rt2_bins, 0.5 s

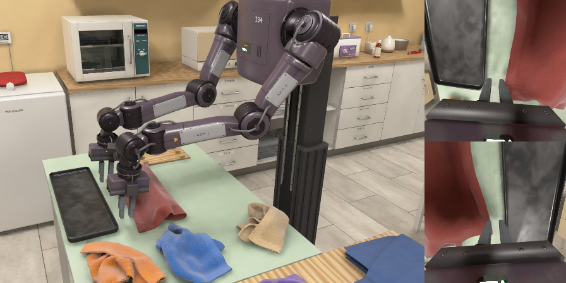R 605 -146 837, 11 0 -99, 99 0 11, 16. L 603 101 837, 12 -1 -99, -99 0 -12, 16. Base. Camera 855 1122 1482, -43 -82 -38, -89 45 2

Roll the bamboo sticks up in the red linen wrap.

0 130 128 134 129 126 128 218 130 128 134 129 125 128 218 128 128 128
